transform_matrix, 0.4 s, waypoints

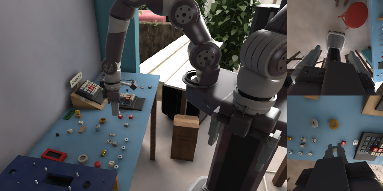R 270 -458 64, 1 1 -100, -66 -75 -1, 17. L 331 56 250, 0 0 -100, 0 -100 0, 94. Base. Camera 690 123 585, -61 -59 -53, -69 72 -1
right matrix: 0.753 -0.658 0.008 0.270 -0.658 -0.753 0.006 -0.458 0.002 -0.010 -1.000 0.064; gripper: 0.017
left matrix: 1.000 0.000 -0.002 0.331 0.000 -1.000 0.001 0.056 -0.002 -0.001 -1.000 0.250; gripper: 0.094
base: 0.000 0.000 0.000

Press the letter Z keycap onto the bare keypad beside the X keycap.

right matrix: 0.979 0.206 0.003 0.178 0.206 -0.979 0.008 -0.492 0.005 -0.008 -1.000 0.063; gripper: 0.012
left matrix: 1.000 0.000 -0.001 0.332 0.000 -1.000 0.001 0.056 -0.001 -0.001 -1.000 0.250
base: 0.000 0.000 0.001
